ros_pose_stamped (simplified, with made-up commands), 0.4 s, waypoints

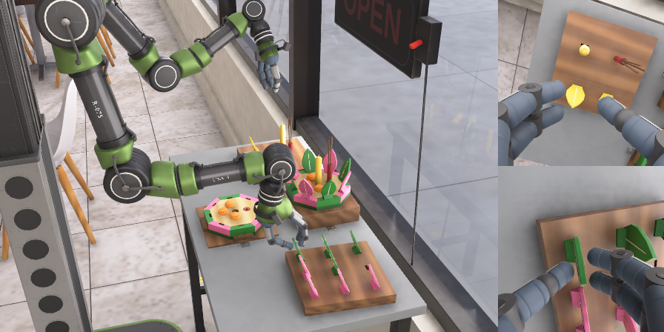R 515 -282 86, 44 -3 -90, 89 -6 44, 12, tips 0 -15 146, 12 14 146, -12 14 146. L 621 293 265, 10 5 -99, 22 -98 -2, 28, tips 0 23 146, 12 -22 147, -12 -22 147. Base. Camera 159 -1406 986, 19 85 -50, 97 -24 -4
right_pose: {position: {x: 0.5153, y: -0.2817, z: 0.0858}, orientation: {x: 0.710, y: 0.666, z: 0.156, w: 0.166}}
right_gripper: {position: 0.0118}
right_thumb: {thumb_x: 0.0000, thumb_y: -0.0147, thumb_z: 0.1457}
right_index: {index_x: 0.0115, index_y: 0.0142, index_z: 0.1465}
right_middle: {middle_x: -0.0115, middle_y: 0.0142, middle_z: 0.1465}
left_pose: {position: {x: 0.6210, y: 0.2932, z: 0.2647}, orientation: {x: -0.992, y: -0.109, z: -0.055, w: 0.018}}
left_gripper: {position: 0.0277}
left_thumb: {thumb_x: 0.0000, thumb_y: 0.0229, thumb_z: 0.1457}
left_index: {index_x: 0.0115, index_y: -0.0219, index_z: 0.1469}
left_middle: {middle_x: -0.0115, middle_y: -0.0219, middle_z: 0.1469}
base: {forward: 0.0000, left: 0.0000, turn_left: 0.000}

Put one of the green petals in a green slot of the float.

right_pose: {position: {x: 0.5191, y: -0.2821, z: 0.0752}, orientation: {x: 0.710, y: 0.667, z: 0.155, w: 0.164}}
right_gripper: {position: 0.0000}
right_thumb: {thumb_x: 0.0000, thumb_y: -0.0057, thumb_z: 0.1457}
right_index: {index_x: 0.0115, index_y: 0.0067, index_z: 0.1465}
right_middle: {middle_x: -0.0115, middle_y: 0.0067, middle_z: 0.1465}
left_pose: {position: {x: 0.6209, y: 0.2931, z: 0.2646}, orientation: {x: -0.992, y: -0.109, z: -0.054, w: 0.018}}
left_gripper: {position: 0.0278}
left_thumb: {thumb_x: 0.0000, thumb_y: 0.0225, thumb_z: 0.1458}
left_index: {index_x: 0.0115, index_y: -0.0222, index_z: 0.1464}
left_middle: {middle_x: -0.0115, middle_y: -0.0222, middle_z: 0.1464}
base: {forward: 0.0000, left: 0.0001, turn_left: 0.000}
